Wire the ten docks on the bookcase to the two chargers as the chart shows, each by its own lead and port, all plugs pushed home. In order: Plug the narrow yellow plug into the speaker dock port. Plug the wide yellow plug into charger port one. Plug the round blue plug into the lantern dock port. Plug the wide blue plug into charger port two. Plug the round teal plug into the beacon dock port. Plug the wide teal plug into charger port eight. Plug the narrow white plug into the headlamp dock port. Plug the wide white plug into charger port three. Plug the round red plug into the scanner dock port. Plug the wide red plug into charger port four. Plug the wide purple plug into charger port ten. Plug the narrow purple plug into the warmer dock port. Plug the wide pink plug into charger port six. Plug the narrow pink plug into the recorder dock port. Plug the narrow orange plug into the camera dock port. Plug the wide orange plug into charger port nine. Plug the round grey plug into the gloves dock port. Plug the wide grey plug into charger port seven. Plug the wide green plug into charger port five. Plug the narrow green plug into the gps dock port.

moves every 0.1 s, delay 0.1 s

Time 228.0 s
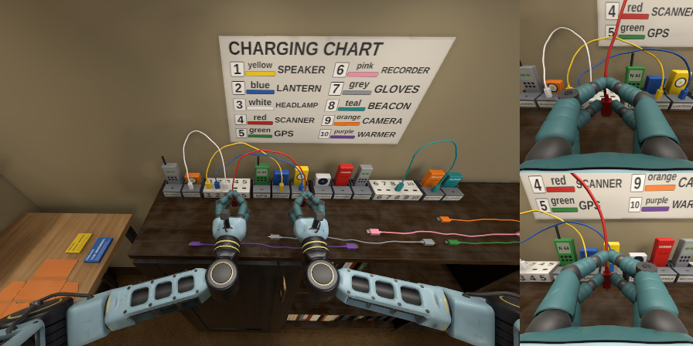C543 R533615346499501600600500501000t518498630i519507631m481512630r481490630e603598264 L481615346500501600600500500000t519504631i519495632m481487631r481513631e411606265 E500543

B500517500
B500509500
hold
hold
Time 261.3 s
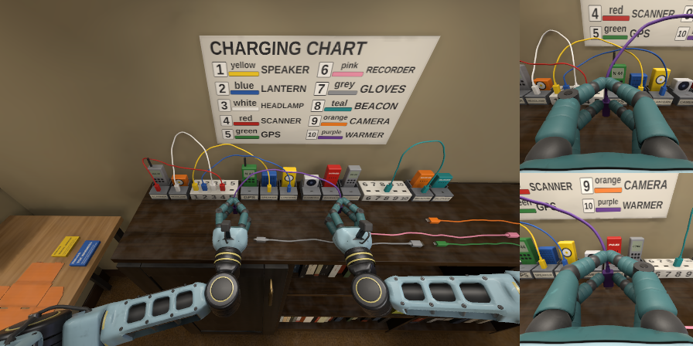C543 R556615339500500600600500500000t518496631i519505632m481516631r481490630e617572266 L482615339500500600600500500000t519503631i519494632m481489630r481511630e410608261 E500543

B500497500
B500490500
B500480500
B499470500
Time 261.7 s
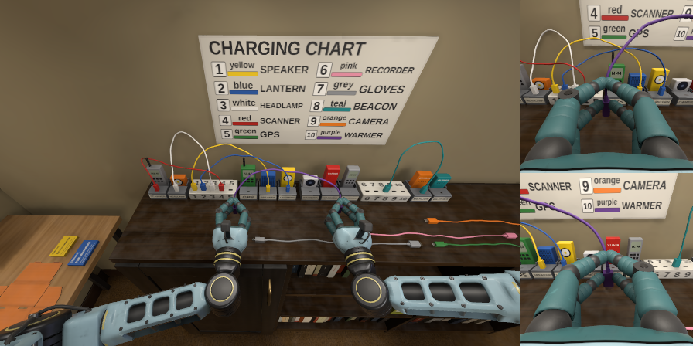C543 R557614339500500600600500500000t518496631i519505632m481516631r481490630e618572266 L483615339500500600600500500000t519503631i519494632m481489630r481511630e410608261 E500543

B499461499
B499453499
B500447499
B499443500
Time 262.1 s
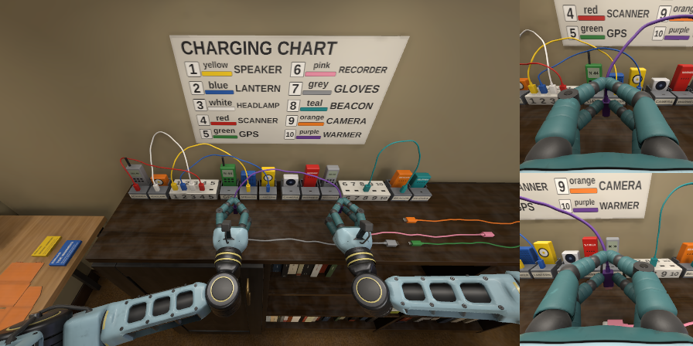C543 R556615339500500600600500500000t518496631i519505632m481516631r481490630e614572266 L482615339500500600600500500000t519503631i519494632m481489630r481511630e407608261 E500543

B499441500
B499441499
B499444499
B499448499
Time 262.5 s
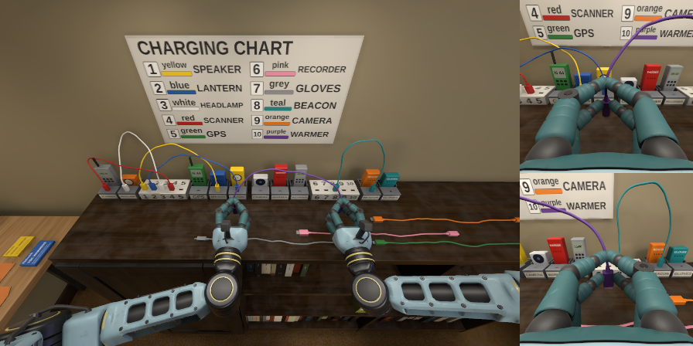C543 R556615339500500600600500500000t518496631i519505632m481516631r481490630e613572266 L482615339500500600600500500000t519503631i519494632m481489630r481511630e406608261 E500543

B499453499
B500461500
B500470500
B500480500
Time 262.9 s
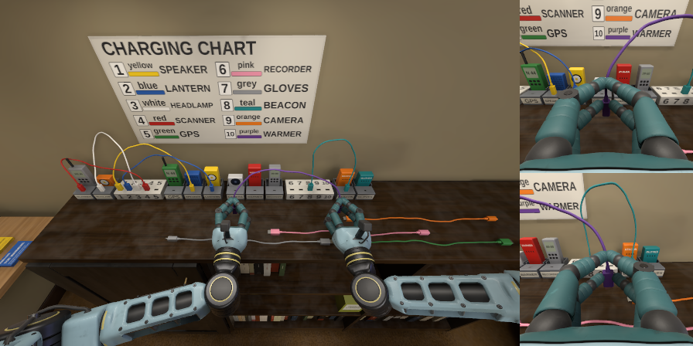C543 R555615339500500600600501500000t518496631i519505632m481516631r481490630e613572266 L481615339500500600600501500000t519503631i519494632m481489630r481511630e406608261 E500543

B500490500
hold
L497500499
hold
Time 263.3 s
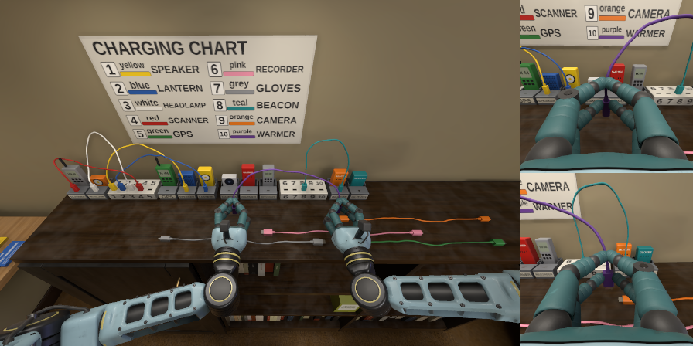C543 R555615339500500600600500500000t518496631i519505632m481516631r481490630e616572266 L481615339500500600600500500000t519503631i519494632m481489630r481511630e409608261 E500543

hold
hold
hold
hold
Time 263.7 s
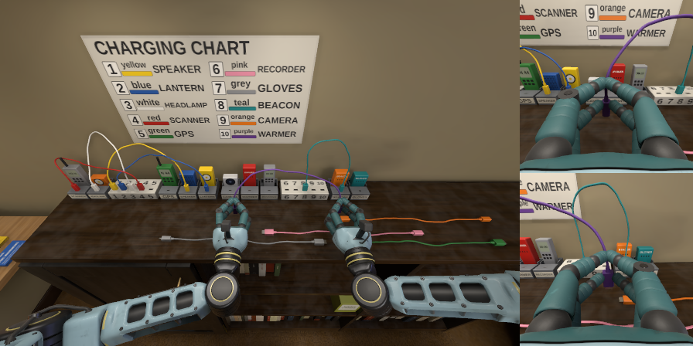C543 R556615339500500600600500500000t518496631i519505632m481516631r481490630e617572266 L482615339500500600600500500000t519503631i519494632m481489630r481511630e409608261 E500543

hold
hold
hold
hold
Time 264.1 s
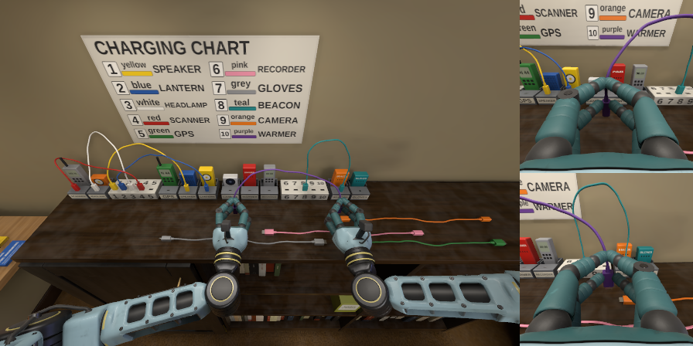C543 R556615339500500600600500500000t518496631i519505632m481516631r481490630e617572266 L482615339500500600600500500000t519503631i519494632m481489630r481511630e410608261 E500543

hold
hold
R497504511501500501500 L508503509501500500500
R495509525 L516506521502500499500
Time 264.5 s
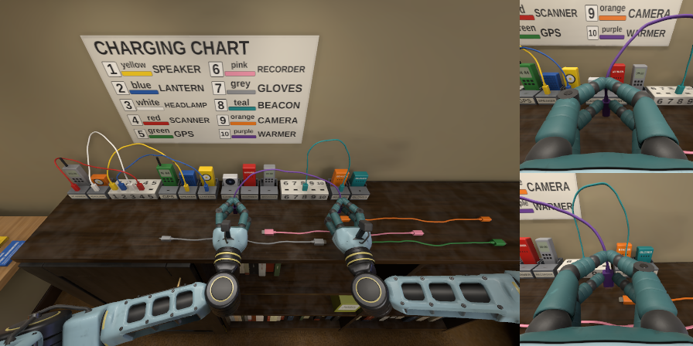C543 R556615340500500600600500500000t518496631i519505632m481516631r481490630e617572266 L482615339500500600600500500000t519503631i519494632m481489630r481511630e409608261 E500543

R494514543501500502500 L522510539
R495515555501500502500e476509528 L523510551502501499500
R496511557e476506527 L516508556501501499500
R497506552500500501500e478503524 L507505552
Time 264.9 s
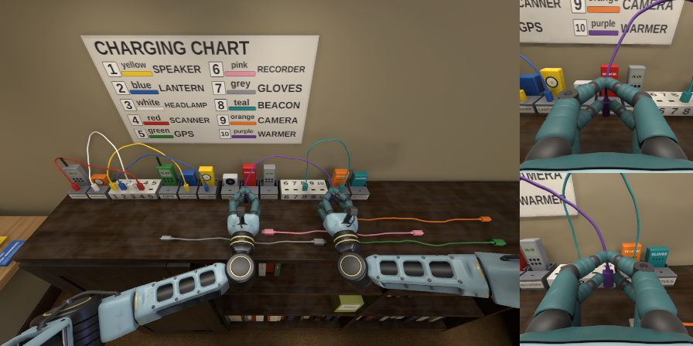C543 R554620356500498600600503500000t518496631i519505632m481516631r481490630e611575273 L490619354500497600600499500000t519503631i519494632m481489630r481511630e419609267 E500543

R498502538 L501503539
R498500524 L498501525
R499499511 L498499512
R499499504
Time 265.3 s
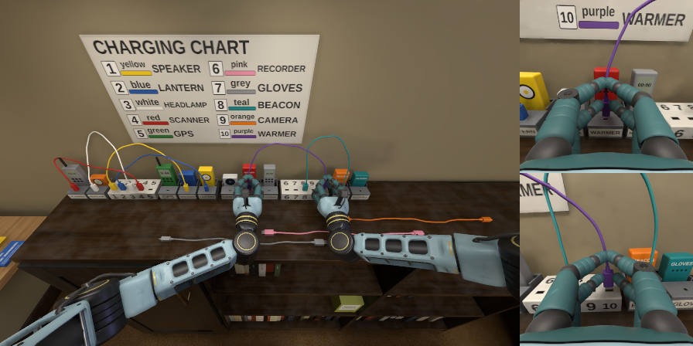C543 R554621369500498600600503500000t518496631i519505632m481516631r481490630e605576279 L491620368500497600600499500000t519503631i519494632m481489630r481511630e426607273 E500543

hold
hold
hold
hold
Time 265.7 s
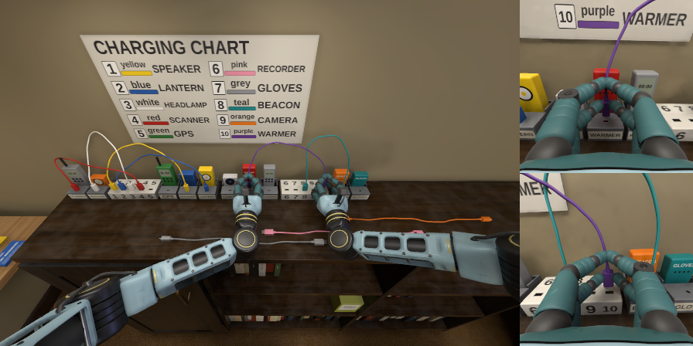C543 R554621370500498600600503500000t518496631i519505632m481516631r481490630e604576280 L491620369501497600600499499000t519503631i519494632m481489630r481511630e427607274 E500543

hold
hold
hold
hold
L499499499
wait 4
R500500498 L499502498
R500501497 L499504498
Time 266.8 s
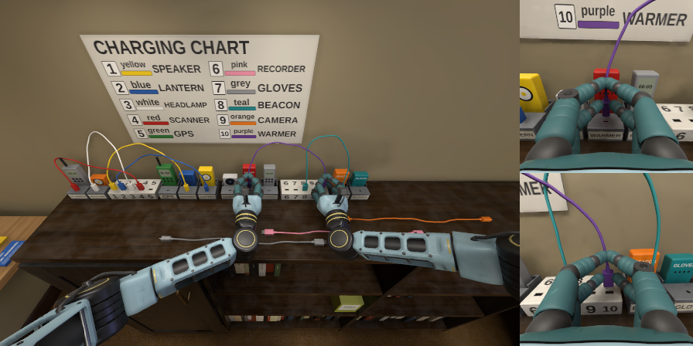C543 R554621370500499600600503500000t518496631i519505632m481516631r481490630e604576280 L491620369501497600600499499000t519503631i519494632m481489630r481511630e427607274 E500543

R500502497 L499505498
R500503497 L499504498
R499503498 L499503498
R499503499 L499503499e501498503
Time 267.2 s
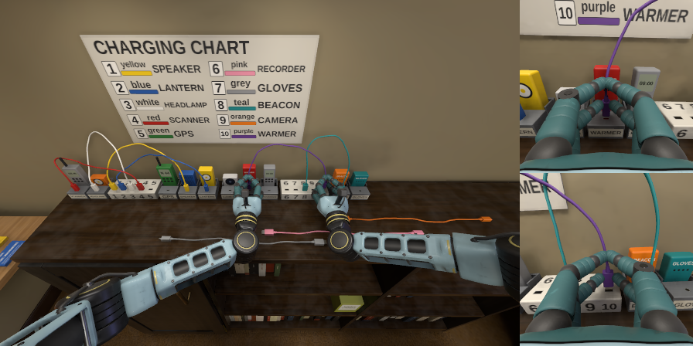C543 R554622370500499600600503500000t518496631i519505632m481516631r481490630e604577280 L490622368501497600600499499000t519503631i519494632m481489630r481511630e427607273 E500543

R499504499 L499504499
R500506500 L499505499
R500507500 L499506500
R500509501 L499508501
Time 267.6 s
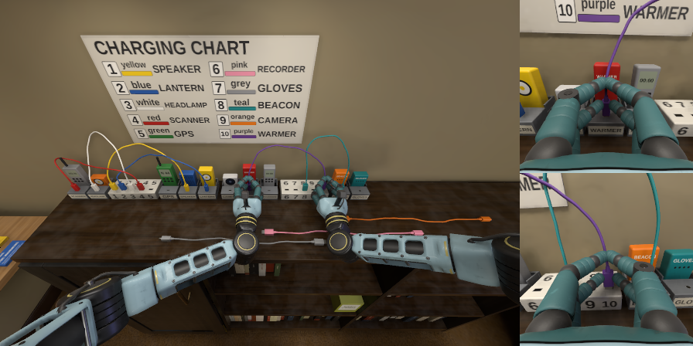C543 R554623370500498600600503500000t518496631i519505632m481516631r481490630e603578281 L491623369501497600600499499000t519503631i519494632m481489630r481511630e427607274 E500543

R500510502 L499509502
R500511502 L499510503
R499511502 L500509503
hold
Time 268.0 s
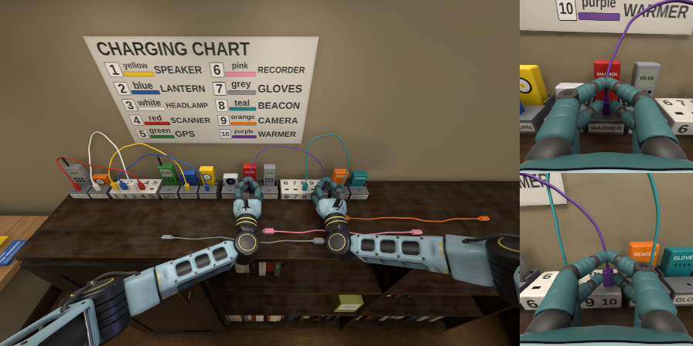C543 R554625371500498600600503500000t518496631i519505632m481516631r481490630e602579283 L491624370501496600600499499000t519503631i519494632m481489630r481511630e428607276 E500543

hold
hold
hold
hold
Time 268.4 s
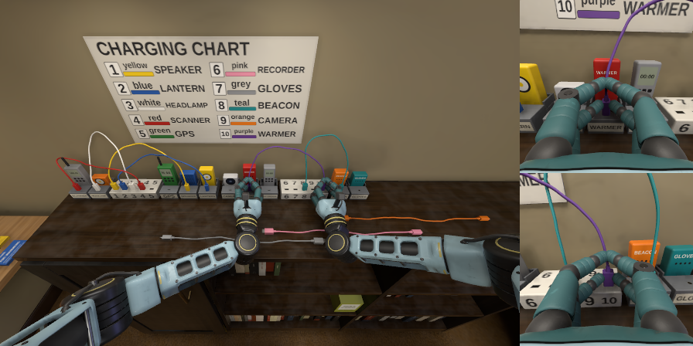C543 R554625371500497600600503500000t518496631i519505632m481516631r481490630e602579283 L491625370501496600600499499000t519503631i519494632m481489630r481511630e429607276 E500543

hold
R500503501t500524484i500462470m500463477r500535476 L499503501t500475482i500537470m500535476r500465475
R500499500t500510492i500479485m500476488r500521488 L499500500t500489492i500521486m500521489r500479489
Rt500494499i500501497m500493498r500502499 Lt500507499i500498497m500502499r500498499
Rt500488501i500510499m500500501r500495501 L499500499t500513500i500489499m500494500r500506500
R499499499i500512500r500495501 Lm500494501r500506501
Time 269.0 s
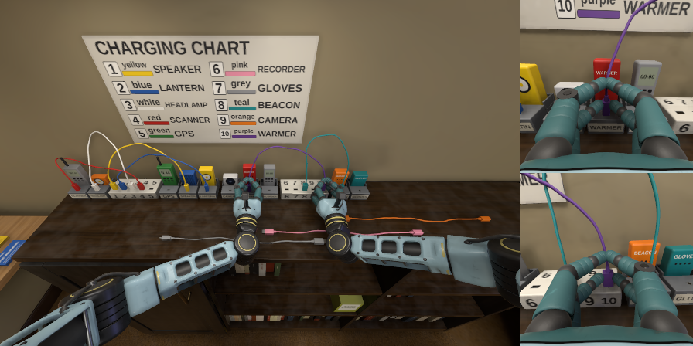C543 R554625370500498600600503500000t518494630i519505631m481516631r481489630e603578281 L491624369501497600600499499000t519506630i519494631m481488630r481512631e428607275 E500543

Ri500509501m500499500r500495501 Lm500495501r500506500
Rr500497500 Lr500503501
Rm500498499r500499500 Lm500499500r500501500
R499499493m500497499r500501500 L499499493r500499500
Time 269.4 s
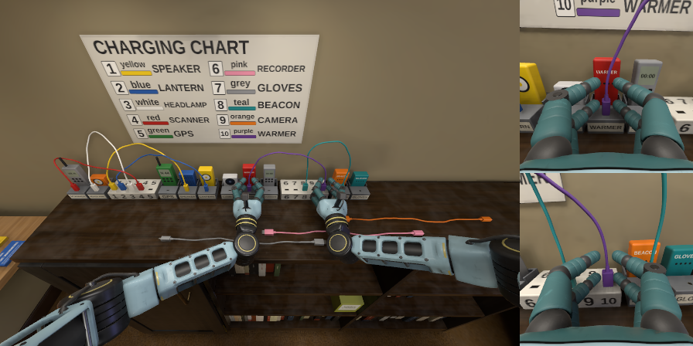C543 R554625370500499600600503500015t518484631i519515631m481517632r481483631e603578280 L490624368501498600600499499016t519517631i519484631m481482631r481518631e427607273 E500543

R499499486 L499499486m500501500
R499499474e507498494 L499499472
R499497463500499500500e512496489 L497497459500501501500
R500493453497494500500m500499500e523489479 L490494451500509504500
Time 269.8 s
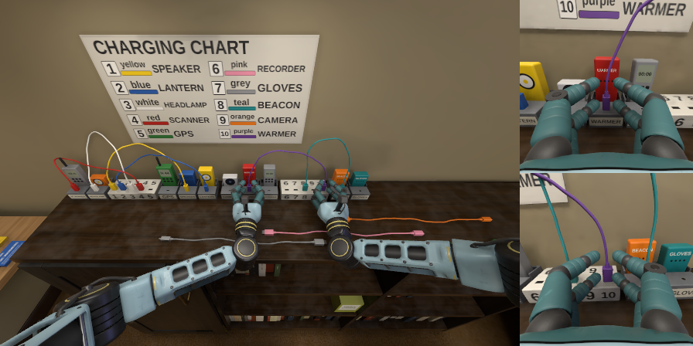C543 R554625365500499600600503500015t518484631i519516631m481515631r481484631e605578278 L490624364501498600600499499017t519517631i519483631m481483631r481517631e425608271 E500543

R501490448493487499500m500501500e534478468 L482491451499517508500
R504487454490480498500 L471490461498523513500
R506487462488475496500 L463491473497525518500
R507488471487473493500 L460492481497525520500
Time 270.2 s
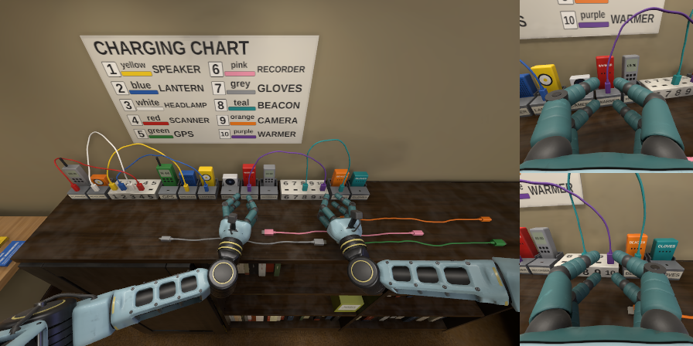C543 R554622348487507599599503513015t518484631i519516631m481515631r481484631e616571268 L485622347518501598598508482017t519517631i519483631m481483631r481517631e407605264 E500543

R507490476486473490500 L461492483497525521500
R506492481487474486500 L462493483496525522500
R506494485489475485500 L462493484495524522500
R505496491491480487500 L468495488496519517500
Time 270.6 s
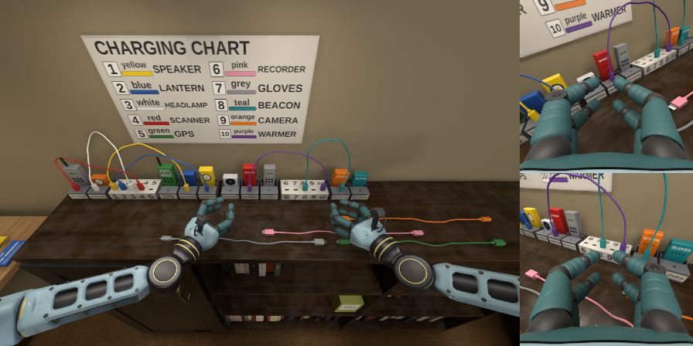C543 R556619339458526587590496544016t518484631i519516631m481516631r481484631e626561249 L472620340546514588583530452017t519517631i519483631m481483631r481517631e385585257 E500543

R504498495494486490500 L476497493496514512500
R503499498495491493500 L483498497497511508500
R502500498496492494500 L486498498497509507500
R500499498497491494500e501496501 L486498497497508507500
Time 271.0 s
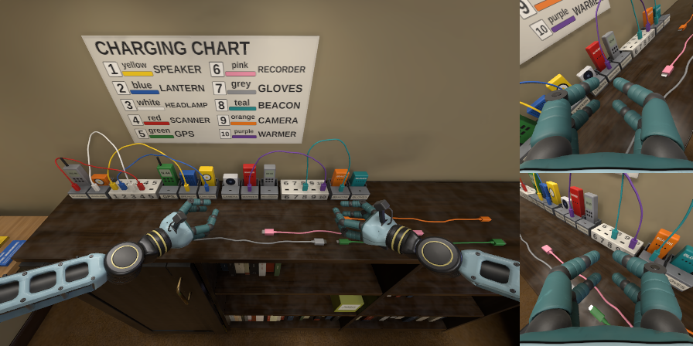C543 R558619337446540574578490562016t518484631i519516631m481516631r481484631e627558243 L463619337559527576565540435017t519517631i519483631m481483631r481517631e377572251 E500543

R500498497497490493500 L484499496496509508500
R502499498495487489500 L478499496494514511500
R504501498492484485500e499490511 L472500496491519514500e496485497
R505503500490482481500e497488518 L468500498487521516500e496482500
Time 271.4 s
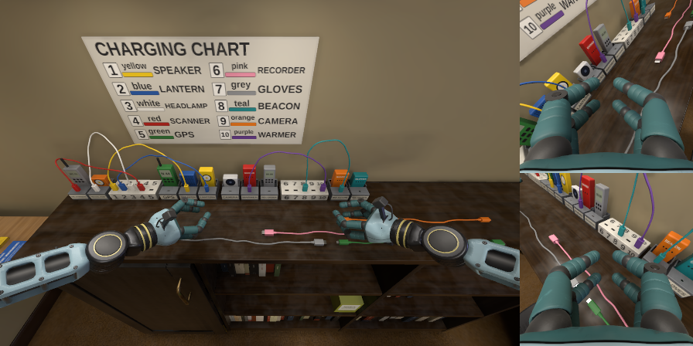C543 R558619336441548565568486572016t518484631i519516631m481516631r481484631e627557243 L457619336565537566551543426017t519517631i519483631m481483631r481517631e375566248 E500543

R505503501489481479500e496488523 L467504499483521518500e500487509
R504504500488480478500e494489528 L471504501480519519500
R503504500487481477500e491491533 L477506500479516521500
R502504500487482477500e488491536 L483506500479511524500
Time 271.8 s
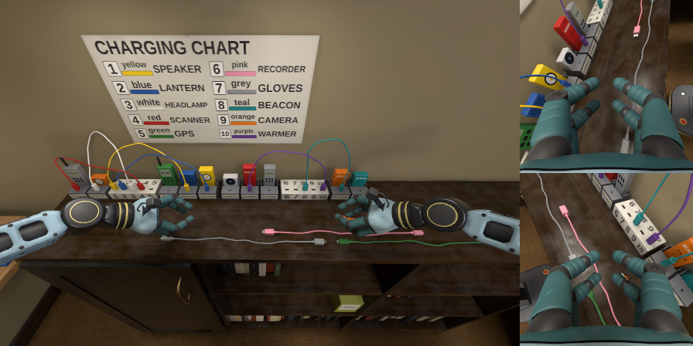C543 R560620335443570543544482588016t518484631i519516631m481516631r481484631e626553250 L447620335569561539521534409017t519517631i519483631m481483631r481517631e375560250 E500543

R501505500487484476500e485492539 L487506500481508527500
R500505500488485475500e481488541 L491506501483505529500
R499506500489486474500e478485541 L493506501485502531500
R499506500489487473500e472483544 L496506501488500532500
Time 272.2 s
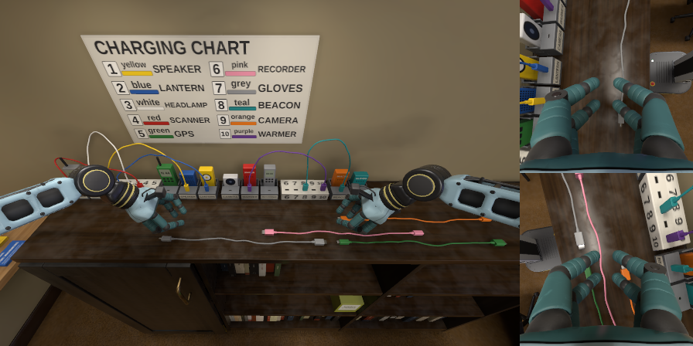C543 R561623335461590519520488597016t518484631i519516631m481516631r481484631e621549263 L441623334549586513502514401017t519517631i519483631m481483631r481517631e379559261 E500543

R499505500490489473500e469483542 L498505501492499533500
R498504500492491476500 L500505500495498529500
R498504499494492481500 L501504499497498524500
R498502499497495488500e484498517 L501502499499499515500
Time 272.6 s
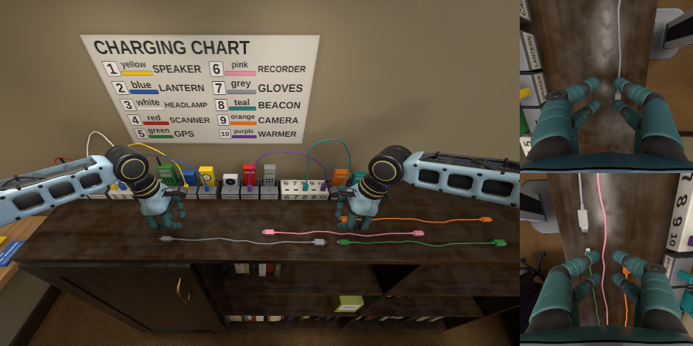C543 R562625335491600503502497600016t518484631i519516631m481516631r481484631e612543277 L438626334512599501500501400017t519517631i519483631m481483631r481517631e386556273 E500543

R499501498
L500500498500500502500
hold
L500500499
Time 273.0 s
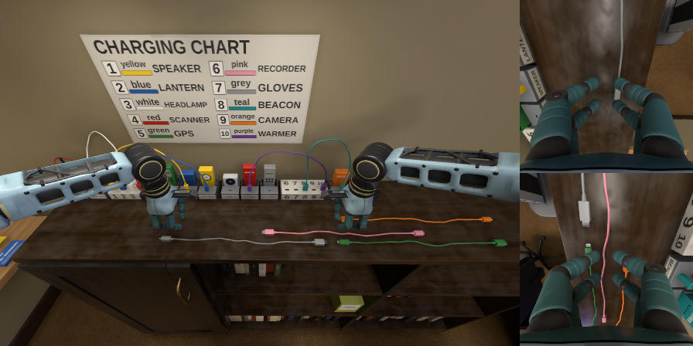C543 R562626335501600500498500600016t518484631i519516631m481516631r481484631e608542281 L438626334499600500501500400017t519517631i519483631m481483631r481517631e389555277 E500543

hold
B500495500
B500485500
B500473500
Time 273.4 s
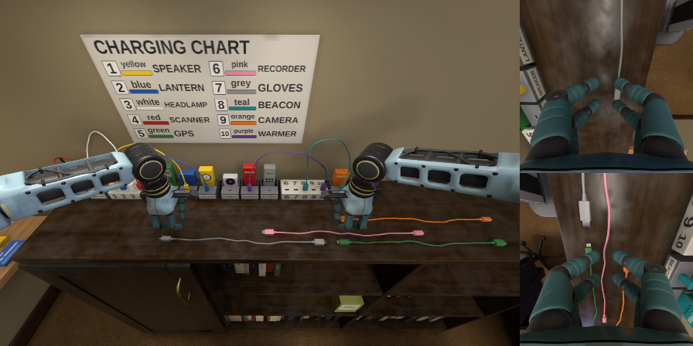C543 R562626335501600500498500600016t518484631i519516631m481516631r481484631e609543281 L438627334499600500501500400017t519517631i519483631m481483631r481517631e390556278 E500543

B500463500
B499454500
B499447499
B500443499
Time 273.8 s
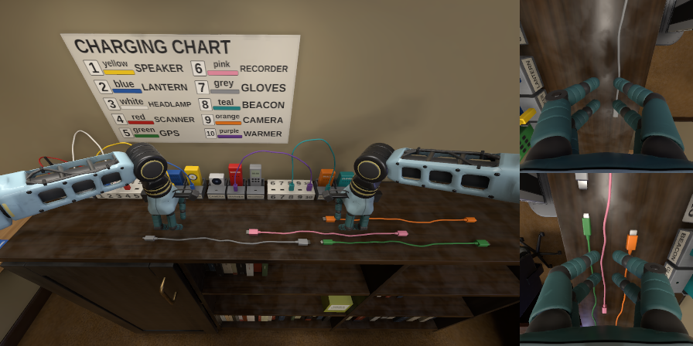C543 R563626335501600500498500600016t518484631i519516631m481516631r481484631e609543280 L439626334499600500501500400017t519517631i519483631m481483631r481517631e391556278 E500543

R499499499 B500441500
L499500499 B499441500
B499444500
B500449500
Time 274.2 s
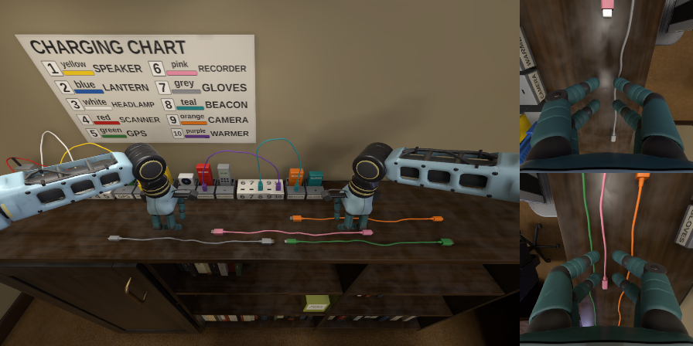C543 R561626335501600500498500600016t518484631i519516631m481516631r481484631e608543281 L438626334499600500501500400017t519517631i519483631m481483631r481517631e389556277 E500543

B500456500
B500465499
B500475499
B500487500
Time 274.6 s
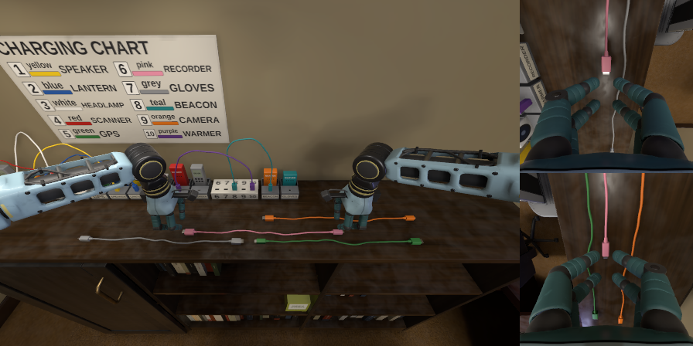C543 R561626335501600500498500600016t518484631i519516631m481516631r481484631e606543281 L437626334499600500501500400017t519517631i519483631m481483631r481517631e387556278 E500543

hold
hold
hold
hold
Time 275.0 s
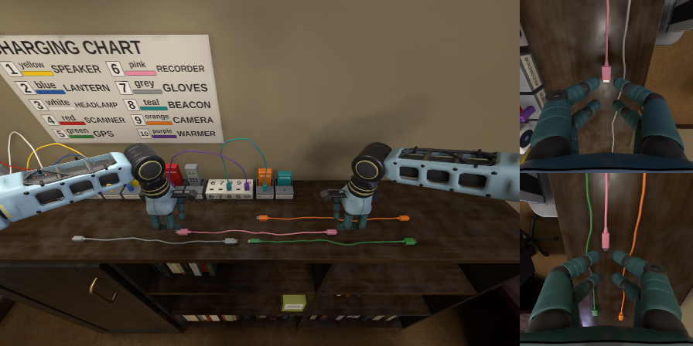C543 R561626335501600500498500600016t518484631i519516631m481516631r481484631e607542281 L438626334499600500501500400017t519517631i519483631m481483631r481517631e389556277 E500543

hold
R494506499t500498500i500502500m500502500r500498500 L511505499t500503500i500497500m500497500r500502500
R482512498 L517512499
R470519498500501501500m500501500 L523520499r500502500
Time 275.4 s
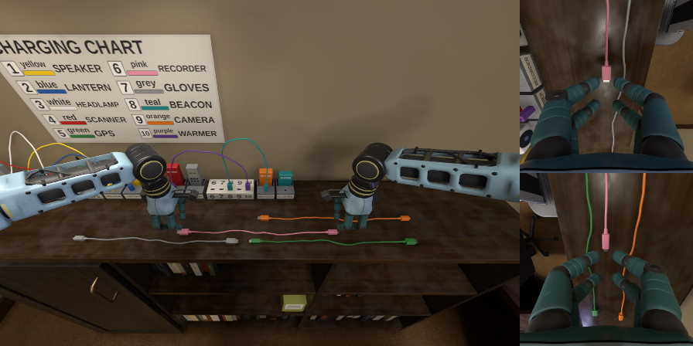C543 R561627335501600500498500600016t518484631i519516631m481516631r481484631e607543281 L439627334499600500501500400018t519517631i519483631m481483631r481517631e389556278 E500543

R466523499 L524524500
R475523499500501501500 L519523499
R487520499 L510518499
R496515498 L504513498
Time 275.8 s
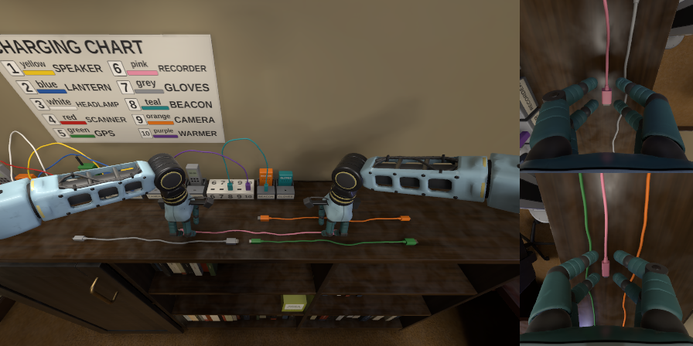C543 R551634335501600500499500600019t518482631i519518631m481518631r481483631e601546287 L447635334499600499501499400023t519520631i519480631m481480631r481519631e395559283 E500543

R499510497 L501508498
R500505498 L500505498
hold
hold
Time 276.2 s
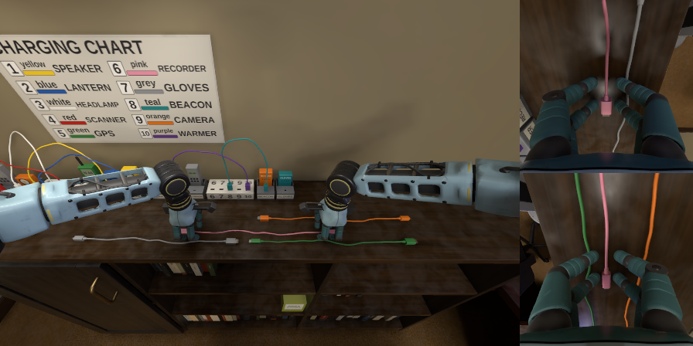C543 R549639335500600500499500600019t518483631i519518631m481518631r481483631e600548289 L448639334499600500501500400023t519520631i519480631m481480631r481519631e396561284 E500543

Ri500499500
Rt501500500 Lr500501500
Rt501505500i500495500m500495500r500505500 Lt500496500i500504500m500506500r500495500
Rt500505500
Rt500505500i500495500 Lt500496500i500504500
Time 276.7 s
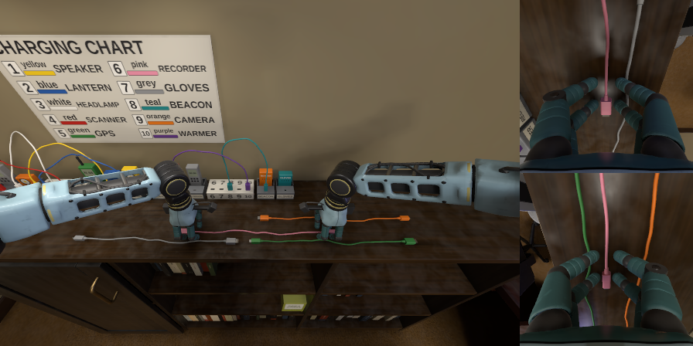C543 R549639335500600500499500600015t519484631i519516631m481516631r481484631e599548289 L448639335499600500501500400020t519518631i519482631m481482631r481518631e396561284 E500543

Rt500505500i500495500m500495500r500505500 Lt500496500i500504500m500506500r500495500
Rt500505500i500495500m500495500r500505500 Lt500496500i500504500m500503500r500499500
Rt500505500i500495500m500501500r500501500 Lt500496500i500504500m500501499
Rt500505500i500495500m500501500 Lt500496500i500504500
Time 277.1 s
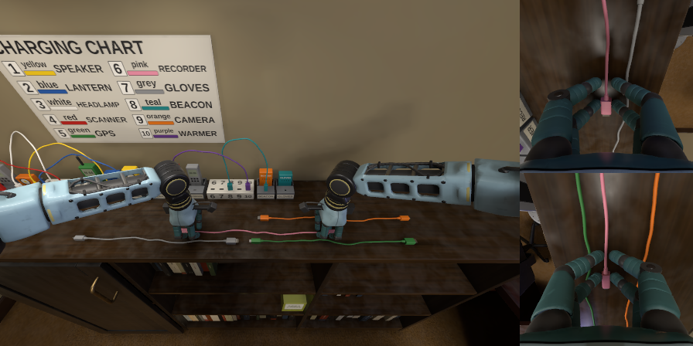C543 R549638335500600500499500600004t519491631i519511631m481513632r481486632e599548289 L448639335499600500501500400011t519513631i519486631m481484632r481515632e396561284 E500543

Rt500505500i500495500 Lt500496500i500504500
Rt500505500i500495500 Lt500496500i500504500m500501500
Rt500506500i500494500 Lt500496500i500504500m500501500
Rt500507499i500493499 Lt500496500i500504500
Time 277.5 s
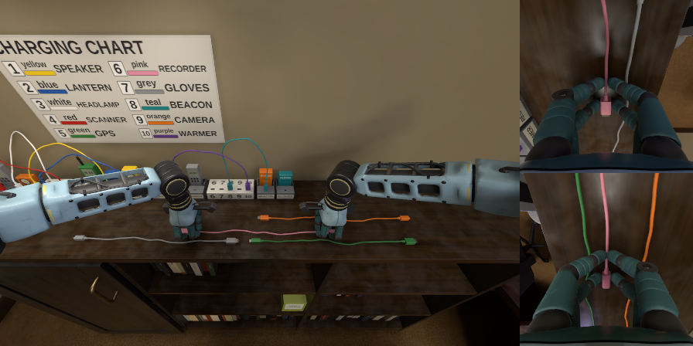C543 R549638335500600500499500600000t519494632i519508632m481514632r481486631e600548289 L448639335499600500501500400002t519509631i519491631m481484631r481515631e396561284 E500543

Ri500492499 Lt500495500i500505500
Rt500514493i500480490m500482493r500518493 Lt500495500i500505500
Rt500524485i500466477m500467481r500532481 L500501500t500494500i500506500
Rt500532477i500457463m500458469r500541470 Lt500493499i500507499
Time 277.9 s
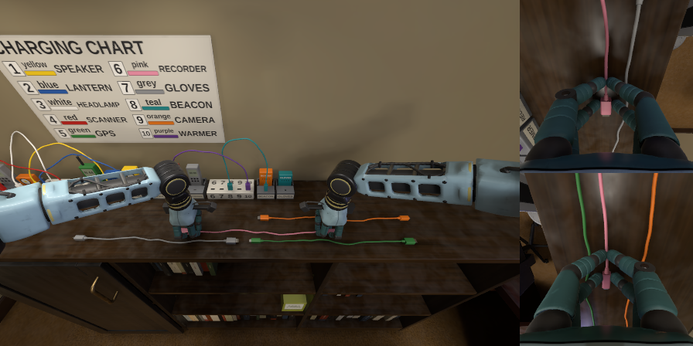C543 R549638336500600501499499600000t519495633i519508633m481512631r481488631e600548289 L448639335500600500501500400000t519507632i519492632m481484631r481515631e396561285 E500543

Ri500458465m500460470 Lt500496498i500505498m500503499r500497499
Rt500529479 Lt500485492i500521489m500519492r500481492
Lt500475484i500535476m500534481r500466481
Lt500469478i500542465m500541471r500459471
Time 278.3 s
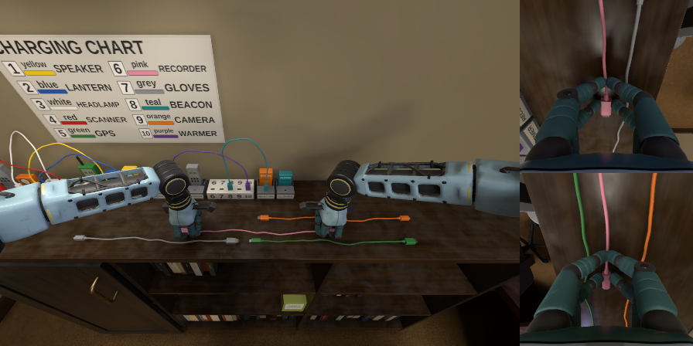C543 R549638336500600501499499600000t519497631i519506632m481511631r481489631e600548289 L448639335500600500501500400000t519506632i519493632m481486631r481514631e396561284 E500543

hold
Lt500471480m500540472
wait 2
R500494498e498496501 L501492499
R499484498499500501500e500491499 L502482499500500499500
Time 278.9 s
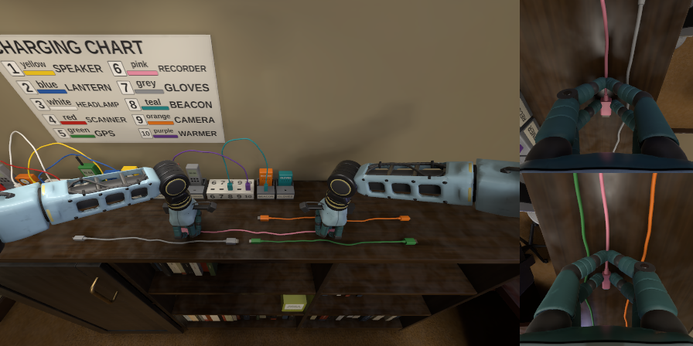C543 R549638335500600501499499600000t519497631i519506632m481511631r481489631e600548289 L448639335500600500501500400000t518504631i519494631m481486631r481513631e396561284 E500543

R499472500501502508500 L503471500501500491500
R500468499502505517500 L504466499502499482500
R501471499503507525500 L505470498503499474500
R500478499503507529500 L506477498504499470500
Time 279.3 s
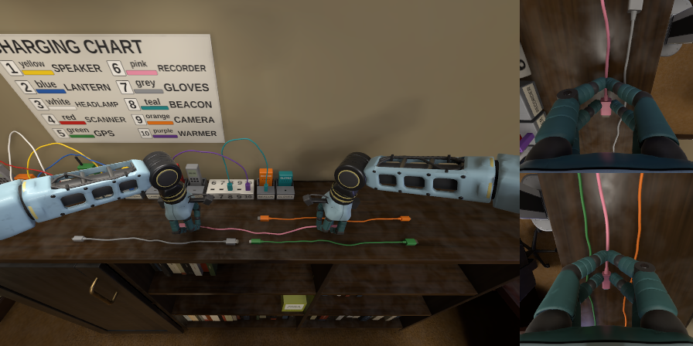C543 R549631335490600502502499600000t519497631i519506632m481511631r481489631e605545284 L449630334509600501501501400000t518504631i519494631m481486631r481513631e392559280 E500543

R496485499504506531500 L507482499506498468500
R492489499506506531500 L508485501508497468500e480504470
R492489499509507530500 L506487501510494469500
R494488499512510529500 L505487500512492470500
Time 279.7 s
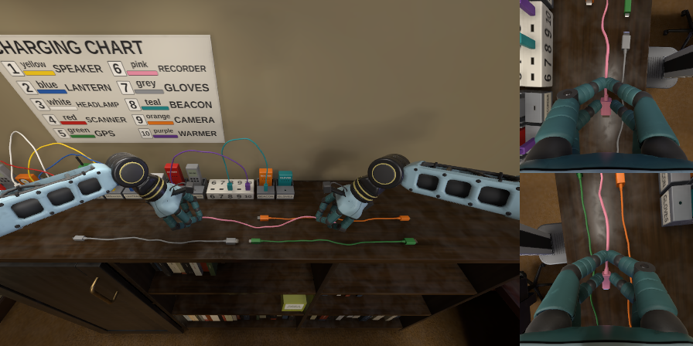C543 R546624335455589508511496599000t519497631i519506632m481511631r481489631e615551273 L453623335546589509505507400000t519504631i519494631m481487631r481513631e383560269 E500543

R495488499514513527500 L504488499514488472500
R493489499515515525500 L504489499515485474500
R491491499516517523500 L503492499514480477500
R489493500516520521500 L501495500513477480500
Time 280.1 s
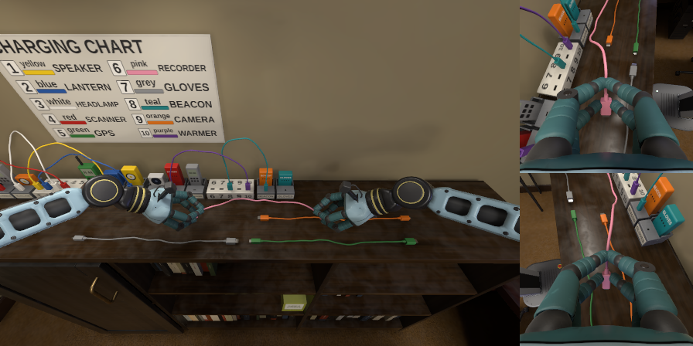C543 R543619336431566529528487595000t519497631i519506632m481511631r481489631e622556261 L456617336570565529522519404000t518504631i519494631m481487631r481513631e377562257 E500543

R487495500515523518500 L499497501512474483500
R485496500514524517500e499513494 L498498500511472485500
R482497500514525516500e497519502 L497499500510471486500
R479498500513526515500 L495499499509471487500
